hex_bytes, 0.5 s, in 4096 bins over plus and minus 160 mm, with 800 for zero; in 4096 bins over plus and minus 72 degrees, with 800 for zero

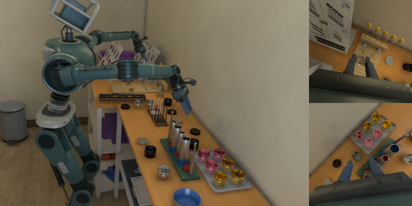R 226 599 1262, 48 86 -16, -31 0 -95, 48. L -21 602 2139, 43 87 23, 47 0 -88, 27. Base. Camera 830, 4 41 91, 100 -9 0

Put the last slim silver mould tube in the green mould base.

80080080080080080090C997B4646D7928068D1FFF800800800
